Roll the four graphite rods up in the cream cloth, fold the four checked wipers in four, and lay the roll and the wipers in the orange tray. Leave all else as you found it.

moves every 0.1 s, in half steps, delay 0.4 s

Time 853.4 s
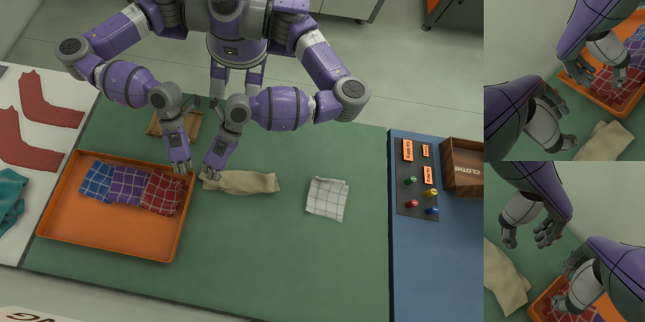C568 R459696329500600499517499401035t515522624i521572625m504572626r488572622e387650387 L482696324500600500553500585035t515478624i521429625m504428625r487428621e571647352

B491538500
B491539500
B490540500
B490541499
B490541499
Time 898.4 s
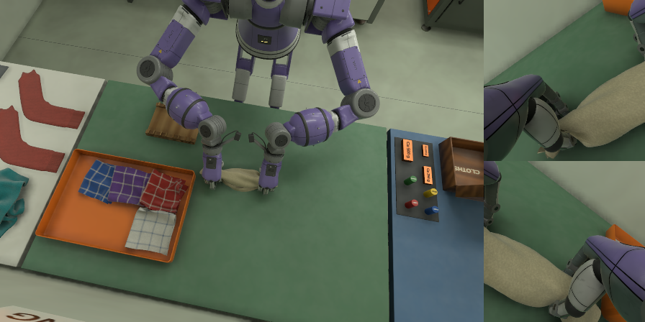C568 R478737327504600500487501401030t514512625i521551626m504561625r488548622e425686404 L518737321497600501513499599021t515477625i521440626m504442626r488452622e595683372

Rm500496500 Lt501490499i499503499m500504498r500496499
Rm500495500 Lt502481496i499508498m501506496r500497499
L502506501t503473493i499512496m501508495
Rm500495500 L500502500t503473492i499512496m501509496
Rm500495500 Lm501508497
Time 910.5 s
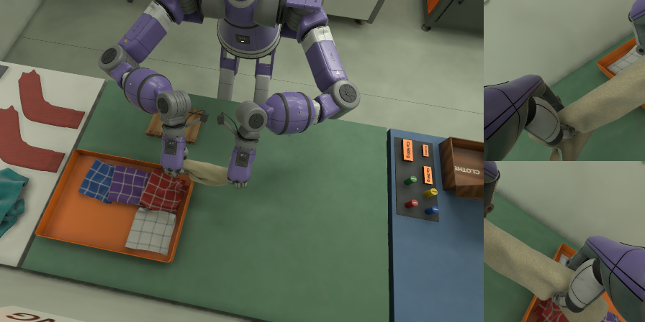C568 R453697320502600492481493402006t515526624i523548625m505547626r488546621e402670398 L493697313495600493518507598002t517465624i520447626m503451627r487453622e571667365

B501493500
B501493500
B501492500
B502491500
B502490500
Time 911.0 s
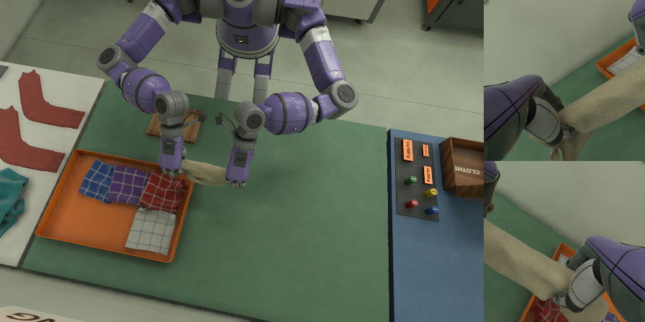C568 R450697320502600492481493402006t515526624i523548625m505547626r488546621e400670398 L491697313495600493518508598002t517465624i520447626m503451627r487453622e568667365

B502490500
B502490500
B502490500
B502489500
B502489500
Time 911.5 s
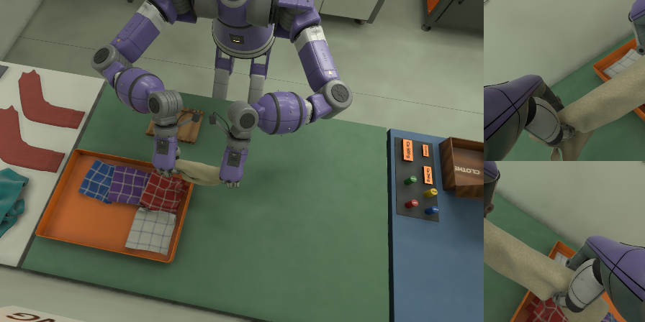C568 R446698320502600492481493402006t515526624i523548625m505547626r488546621e395670398 L486697313495600493518507598002t517465624i520447626m503451627r487453622e563667365

B502489500
B502490500
B502490500
B502491500
B501491500
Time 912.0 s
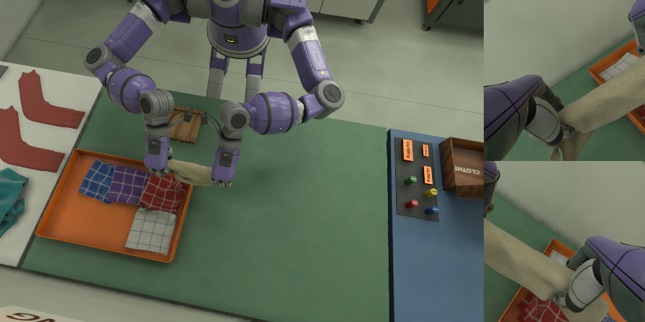C568 R439697320502600492481493402006t515526624i523548625m505547626r488546621e389670398 L480697313495600493518507598002t517465624i520447626m503451627r487453622e558667365

B501492500
B501493500
B501494500
B501495500
B501496500
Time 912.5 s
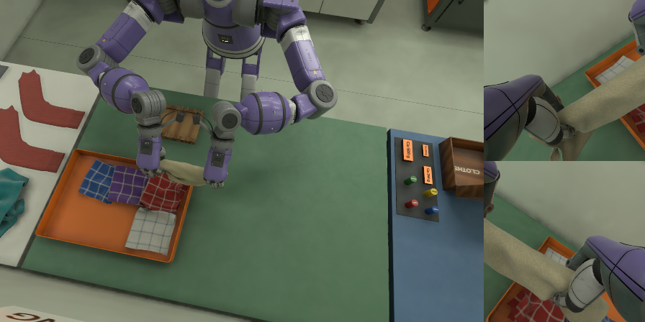C568 R435698320502600492481493402006t515526624i523548625m505547626r488546621e384670398 L476697313495600493518507598002t517465624i520447626m503451627r487453622e553667365

hold
hold
B500499500
hold
B501498500
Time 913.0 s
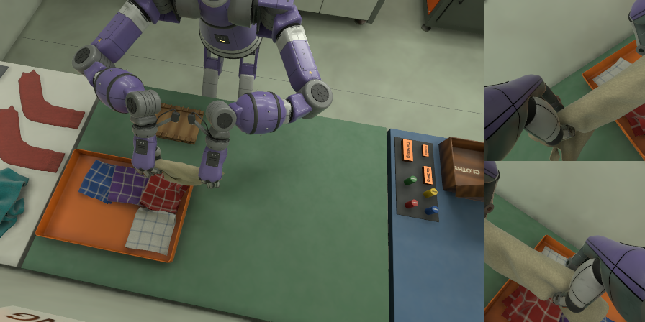C568 R432697320502600492481493402006t515526624i523548625m505547626r488546621e382670398 L473697313495600493518507598002t517465624i520447626m503451627r487453622e550667365

B501496500
B501495500
B501494500
B501493500
B501492500
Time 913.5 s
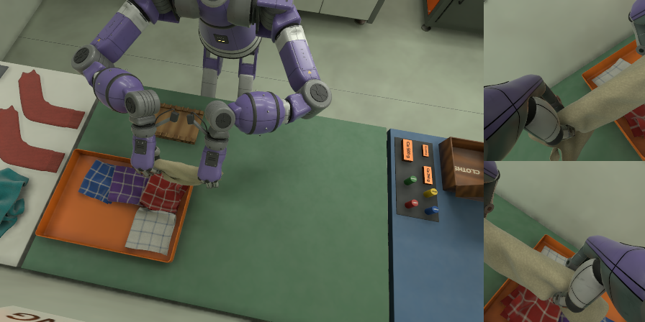C568 R432697320502600492481493402006t515527624i523548625m505547626r488546621e381670398 L472697313495600493518508598002t517465624i520447626m503451627r487453622e549667365

B501492500
B502491500
B502491500
B502490500
B502489500
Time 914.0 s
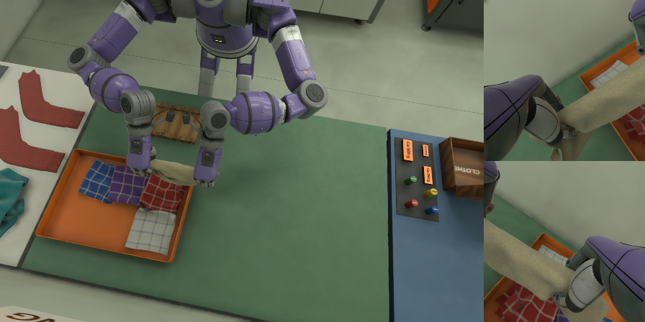C568 R428697320502600492481493402006t515527624i523548625m505547626r488546621e377670398 L468697313495600493518507598002t517465624i520447626m503451627r487453622e546667365

B502489500
B502489500
B502489500
B502489500
B502490500
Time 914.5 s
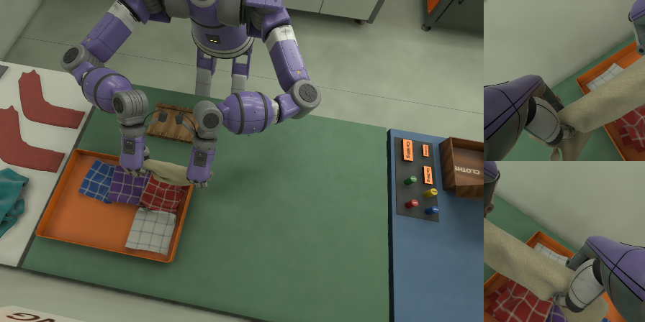C568 R422697320502600492481493402006t515527624i523548625m505547626r488546621e372670398 L463697313495600493518508598002t517465624i520447626m503451627r487453622e540667365

B502490500
B502491500
B501492500
B501492500
B501493500
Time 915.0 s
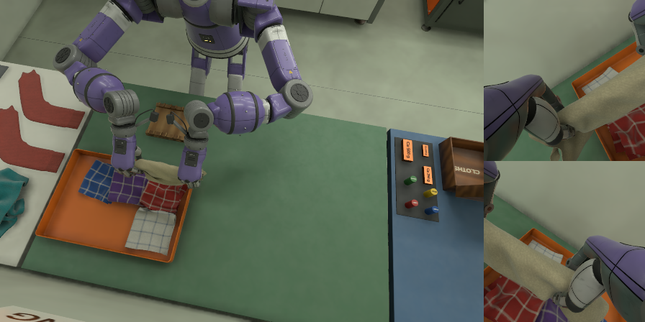C568 R417697320502600492481493402006t515527624i523549625m505547626r488546621e366670398 L458697313495600493518507598002t517465624i520447626m503451627r487453622e535667365

B501494500
B501495500
B501496501
B501497500
hold
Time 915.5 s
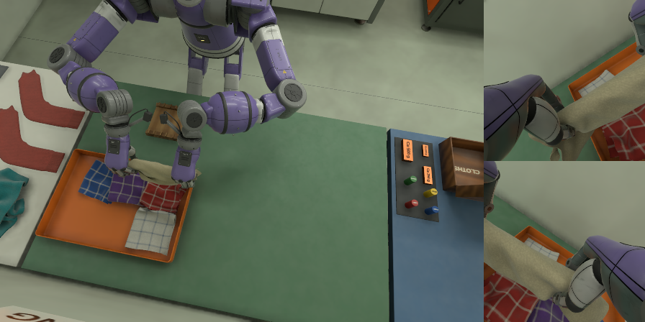C568 R413697320502600492481493402006t515527624i523548625m505547626r488546621e362670399 L453697313495600493518508598002t517465624i520447626m503451627r487453622e531667365

hold
B500499500
B500498500
B501496500
B501495500
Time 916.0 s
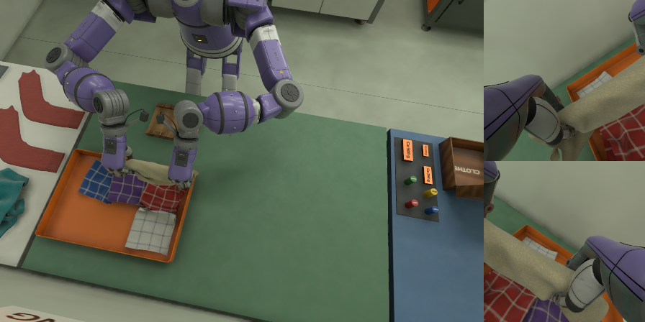C568 R411698320502600492481493402006t515527624i523549625m505547626r488546621e361670398 L452697313495600493518507598002t517465624i520447626m503451627r487453622e529667365

B501494501
B501494500
B501493500
B502492500
B502491500
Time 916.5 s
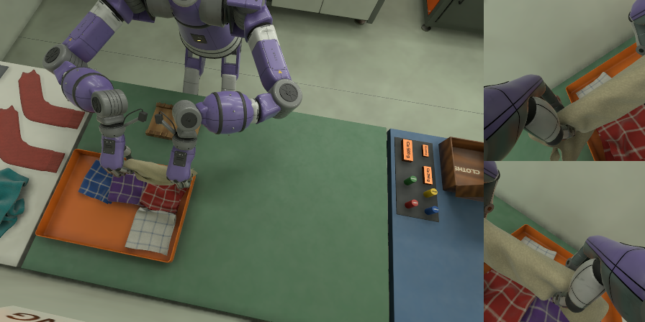C568 R410698320502600492481493402006t515527624i523549625m505547626r488546621e359670398 L450697313495600493518507598002t517465624i520447626m503451627r487453622e528667365

B502490500
B502489500
B502489500
B502489500
B502489500
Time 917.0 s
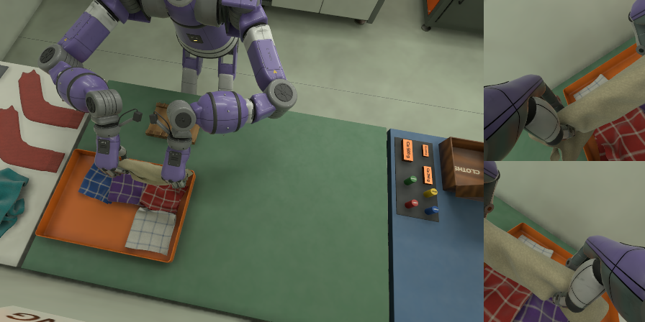C568 R406698320502600492481493402006t515527624i523549625m505547626r488546621e355670398 L446697313495600493518507598002t517465624i520447626m503451627r487453622e523667365

B502489500
B502490500
B501490500
B501490500
B502491500
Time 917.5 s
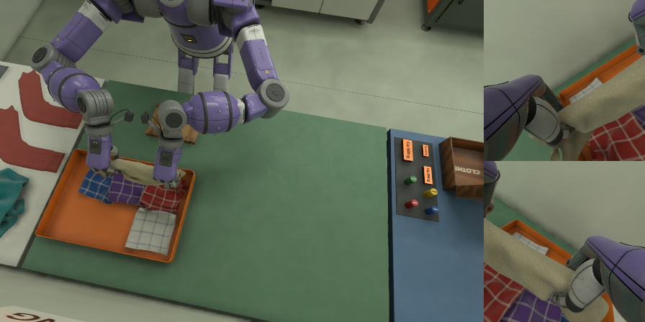C568 R399697320502600492481493402006t515527624i523549625m505547626r488546621e349670398 L440697313495600493518507598002t517465624i520447626m503451627r487453622e517667365

B502492500
B502492500
B501493500
B501494500
B501495500
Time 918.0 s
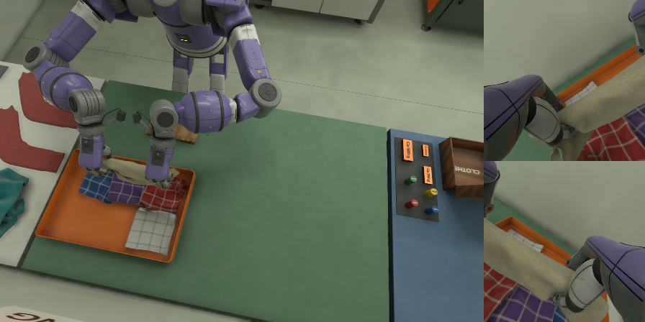C568 R394697320502600492481493402006t515527624i523549625m505547626r488546621e344670398 L435697313495600493518508598002t517465624i520447626m503451627r487453622e512667365

B501496500
hold
hold
B500499500
hold
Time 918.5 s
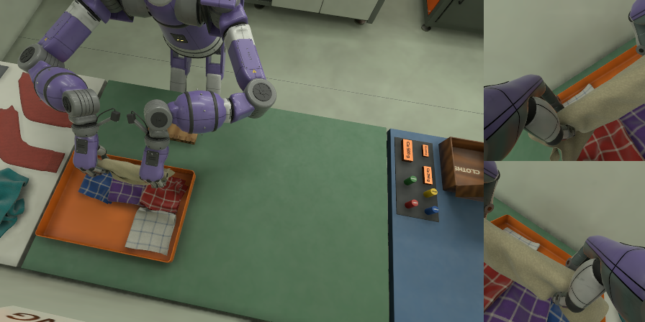C568 R391697320502600492481493402006t515527624i523549625m505547626r488546621e341670398 L432697313495600493518507598002t517465624i520447626m503451627r487453622e509667365

B500497500
B501495500
B501493500
B502492500
B502492500
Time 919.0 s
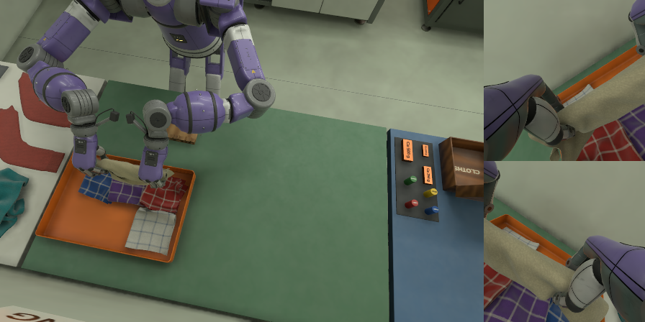C568 R391697320502600492481493402006t515527624i523549625m505547626r488546621e340670399 L431697313495600493518507598002t517465624i520447626m503451627r487453622e509667365

B502491500
B501490500
B501489500
B502489500
B502490500
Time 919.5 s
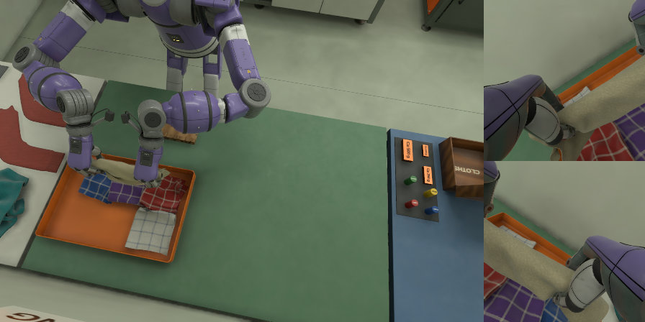C568 R387697320502600492481493402006t515527624i523549625m505547626r488546621e336670398 L428697313495600493518507598002t517465624i520447626m503451627r487453622e505667365

B502490500
B502490500
B502491500
B502492500
B501493500
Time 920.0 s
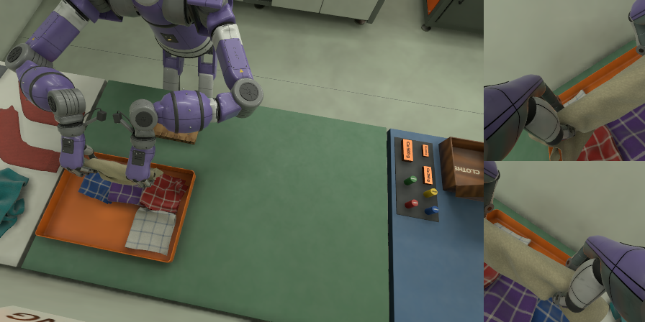C568 R381698321502600492481493402006t515527624i523549625m505548626r488546621e331670399 L422697313495600493518507598002t517465624i520447626m503451627r487453622e499667366

B501494500
B501496500
B501497500
hold
hold
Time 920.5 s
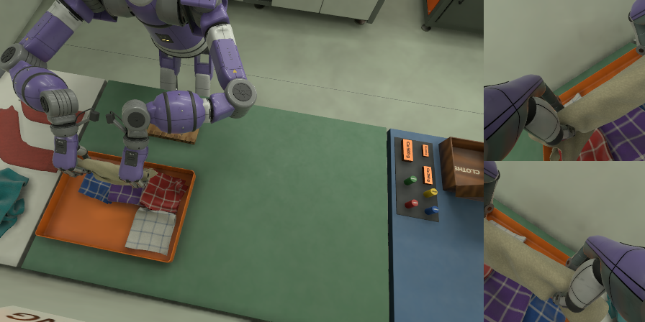C568 R377698320502600492481493402006t515527624i523549625m505548626r488546621e326670399 L418697313495600493518507598002t517465624i520447626m503451627r487453622e495667366

hold
hold
hold
R498500496 L498500496
R496500492 L496500492
R494498488 L494500488
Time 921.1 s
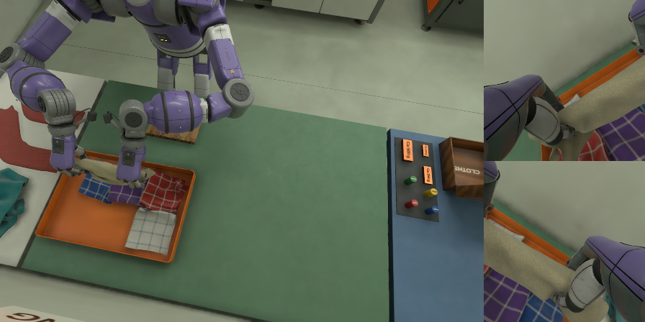C568 R376697321502600492481493402006t515527624i523549625m505548626r488546621e326670399 L417697313495600493518508598002t517465624i520447626m503451627r487453622e494667365

R490498486497500500500 L490498486497500500500
R488500482 L487500481
R484502477496500502500 L484500477497500500500
R485502472496500502500 L485502472497500500500
R483502469494500501500 L483502469494500501500
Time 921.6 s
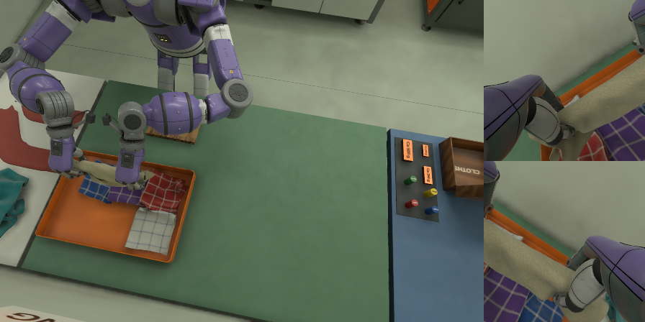C568 R375697318502600492482492402006t515527624i523549625m505548626r488546621e326669398 L415697311494600493518508598002t517465624i520447626m503451627r487453622e492667365

R483502469494500501500 L481504467494500501500
R483504469494500501500 L481504467494500501500
R483504469493500503500 L483506469494500501500
R484506467493500503500 L484506467494500501500
R486506468494500501500 L486506468494500501500
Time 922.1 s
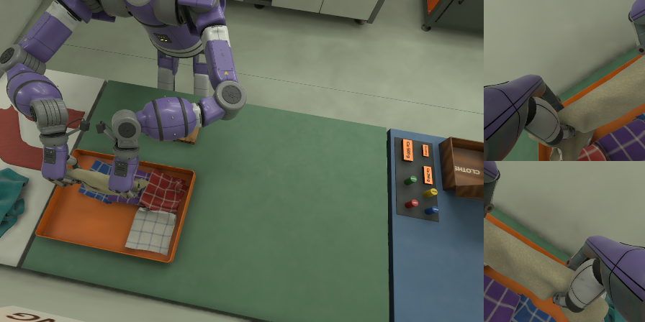C568 R370698311501599488482489402006t515527624i523549625m505548626r488546621e327670397 L411698303494599489519512598002t517465624i520447626m503451627r487453622e487667363

R485506470494500501500 L485506470494500501500
R485506470493500503500 L485506470493500503500
R486506468492500501500 L484508467493500503500e478496497
R485508465492500501500 L485508465492500501500
R485510465490500503500 L485508465492500501500
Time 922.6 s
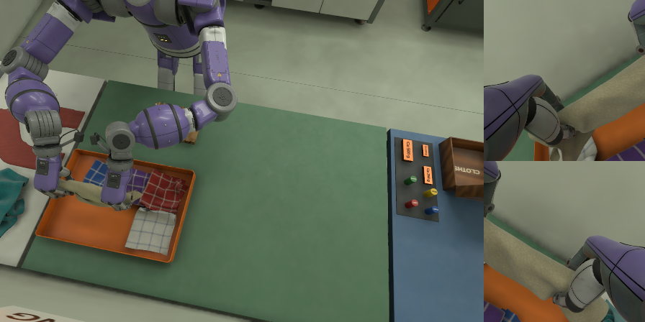C568 R366700302500599484482484403006t515527624i523549625m505548626r488546621e329670396 L407700295493599485519516597002t517465624i520447626m503451627r487453622e481668362

R486512464490500503500e511500491 L485512462492500501500
R486512464490500503500 L485512462490500503500
R486512464489500502500 L486512464490498503500
R486514464489500502500 L487514466490498503500
R487516466490500503500 L487518466489500502500
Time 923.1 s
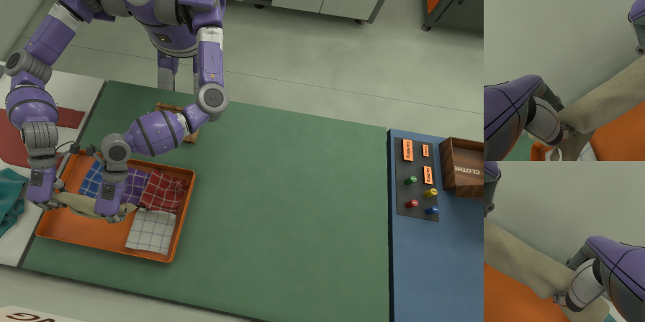C568 R362703292498597476482476405005t515527624i523548625m505547625r488546621e332671394 L402703284491597478519523595002t517465624i520447626m503451627r487453622e474668362

R487518469490500503500 L487520469489500502500
R491520474492500501500 L489518473492500501500
R492522477493500503500 L492518477493500503500
R494522481494500501500 L494522481
R496526485494500501500 L496526485496498502500
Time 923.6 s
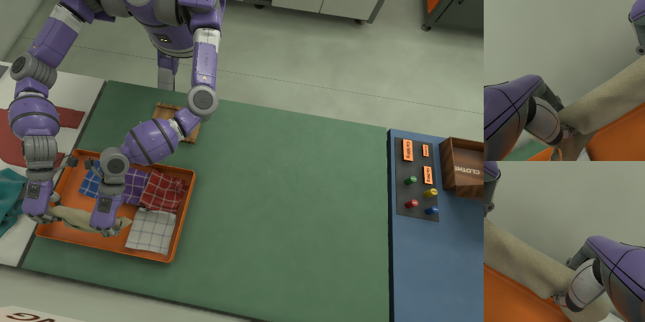C568 R358707283496595468483468407006t515527624i523549625m505547625r488546621e337672391 L399707275489595470518532593002t517465624i520447626m503451627r487453622e467670362

R496530488 L495532489496498499500
R499536492496500502500 L497536490496500499500
R498538496 L497538493
R500536500500500500500 L498536499
R500530510504500498500 L499532512504498501500
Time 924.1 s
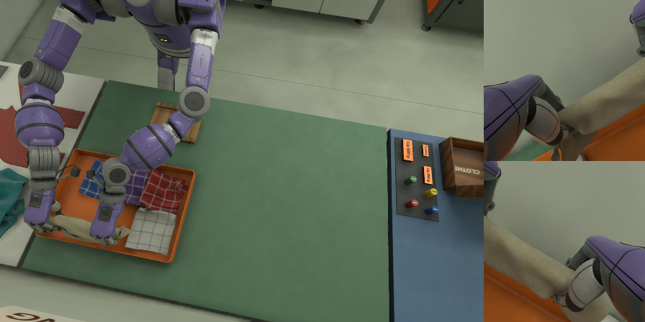C568 R357714278495593465483464408006t515527624i523549625m505547625r488547621e341675390 L397714271488593466517536592002t517465624i520447626m503451627r487453621e461673363

R502528521507500497500 L501526523508500499500
R502524528508500499500e482506512 L502524528510500497500e517504500
R503524531511500498500e482504512 L503524531510500497500
R503524531511500498500e483504510 L501522530512500496500
R504524529512500496500 L501524530514500498500
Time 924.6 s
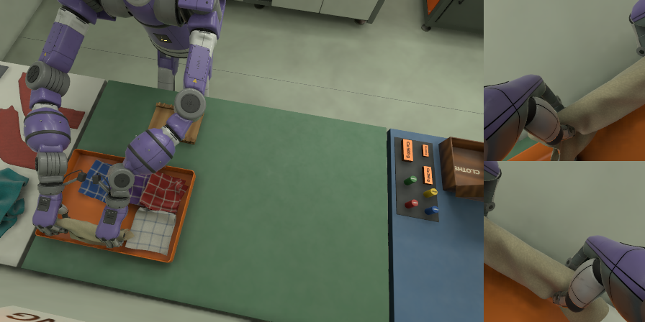C568 R357723281496594467483467407006t515527624i523549625m505547625r488546621e342679391 L397723273488594469518533593002t517465624i520447626m503451627r487453621e459676365

R502522528514500498500 L501524527514500498500
R501520527515500496500 L501522527515500496500
R502518526515500496500 L502518526515500496500
R500516522512500496500 L498516523512498496500
R502514518511500498500 L499514519512498496500
